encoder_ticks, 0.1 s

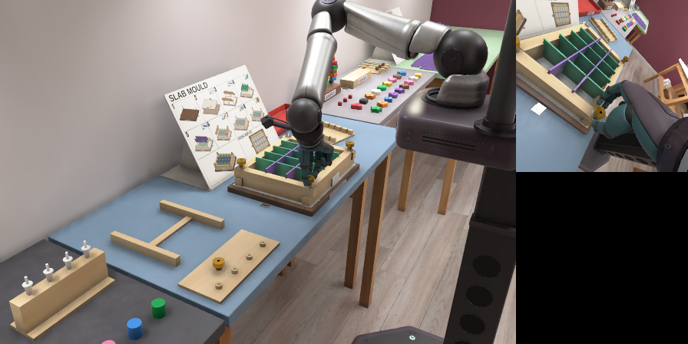R joints 7 80 60 113 92 -95 6, 358 140 949, 0 0 -100, 12 -99 0, 32, tips 15 23 124, 23 70 125, 6 70 126, -10 41 66, -22 39 59. Torso joints 861. Base. Camera -125 1206 1524, 46 -77 -44, -86 -52 1
2125,2956,2735,3339,3097,962,2121,32,15,23,124,23,70,125,6,70,126,-10,41,66,-22,39,59,861,0,0,2048

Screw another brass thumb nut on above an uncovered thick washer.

2120,2904,2682,3468,2893,1028,1924,32,15,23,124,23,70,125,6,70,126,-10,41,66,-21,39,59,860,0,0,2048
